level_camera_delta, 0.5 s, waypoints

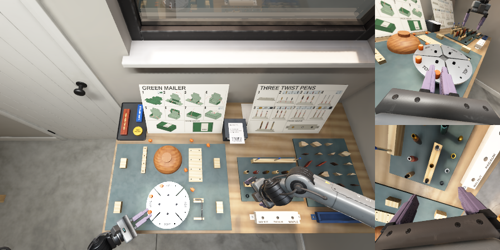R 299 823 3, 0 100 0, 51 0 -86, 94. L -179 870 -87, 77 31 55, 59 -2 -81, 16. Base. Head 0 69. Camera 1813, 0 93 36, 100 0 0

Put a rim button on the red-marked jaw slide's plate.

R488502500501506501460 L500490500499500502511 B500500500
